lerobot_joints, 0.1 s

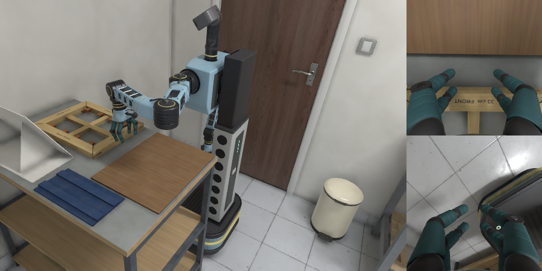R joints 22 32 -118 58 -162 20 130, 149 -281 373, 0 0 -100, -83 56 0, 20, tips 19 -18 131, 19 18 131, -19 18 131, -19 -18 131. L joints 88 119 -88 136 -87 98 107, 226 430 902, -16 0 -99, 0 100 0, 65, tips 19 40 131, 19 -41 131, -19 -40 131, -19 40 131. Torso joints 631. Base. Camera -586 1259 1634, 38 -76 -53, -87 -49 8
{"right_j1.pos": 22.3, "right_j2.pos": 32.4, "right_j3.pos": -117.7, "right_j4.pos": 57.6, "right_j5.pos": -161.8, "right_j6.pos": 20.1, "right_j7.pos": 130.2, "right_grip.pos": 18, "right_thumb_x.pos": 18.6, "right_thumb_y.pos": -17.9, "right_thumb_z.pos": 131.3, "right_index_x.pos": 18.6, "right_index_y.pos": 18.0, "right_index_z.pos": 131.3, "right_middle_x.pos": -18.6, "right_middle_y.pos": 18.0, "right_middle_z.pos": 131.3, "right_ring_x.pos": -18.6, "right_ring_y.pos": -18.0, "right_ring_z.pos": 131.3, "left_j1.pos": 87.5, "left_j2.pos": 119.5, "left_j3.pos": -87.9, "left_j4.pos": 136.0, "left_j5.pos": -86.6, "left_j6.pos": 97.6, "left_j7.pos": 106.8, "left_grip.pos": 58, "left_thumb_x.pos": 18.5, "left_thumb_y.pos": 40.5, "left_thumb_z.pos": 131.1, "left_index_x.pos": 18.6, "left_index_y.pos": -40.6, "left_index_z.pos": 131.2, "left_middle_x.pos": -18.6, "left_middle_y.pos": -40.3, "left_middle_z.pos": 131.1, "left_ring_x.pos": -18.6, "left_ring_y.pos": 40.4, "left_ring_z.pos": 131.1, "t1.pos": 630.7, "forward.pos": 0.0, "left.pos": 0.0, "turn_left.pos": 0.0}

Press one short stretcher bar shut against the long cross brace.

{"right_j1.pos": 22.3, "right_j2.pos": 32.4, "right_j3.pos": -117.7, "right_j4.pos": 57.6, "right_j5.pos": -161.8, "right_j6.pos": 20.1, "right_j7.pos": 130.1, "right_grip.pos": 18, "right_thumb_x.pos": 18.6, "right_thumb_y.pos": -18.0, "right_thumb_z.pos": 131.3, "right_index_x.pos": 18.6, "right_index_y.pos": 18.0, "right_index_z.pos": 131.5, "right_middle_x.pos": -18.6, "right_middle_y.pos": 18.0, "right_middle_z.pos": 131.5, "right_ring_x.pos": -18.6, "right_ring_y.pos": -18.0, "right_ring_z.pos": 131.5, "left_j1.pos": 86.5, "left_j2.pos": 119.2, "left_j3.pos": -89.6, "left_j4.pos": 136.0, "left_j5.pos": -88.2, "left_j6.pos": 95.5, "left_j7.pos": 106.9, "left_grip.pos": 58, "left_thumb_x.pos": 18.6, "left_thumb_y.pos": 40.6, "left_thumb_z.pos": 131.1, "left_index_x.pos": 18.6, "left_index_y.pos": -40.8, "left_index_z.pos": 131.2, "left_middle_x.pos": -18.6, "left_middle_y.pos": -40.7, "left_middle_z.pos": 131.1, "left_ring_x.pos": -18.6, "left_ring_y.pos": 40.7, "left_ring_z.pos": 131.2, "t1.pos": 630.7, "forward.pos": -0.1, "left.pos": 0.0, "turn_left.pos": 0.0}
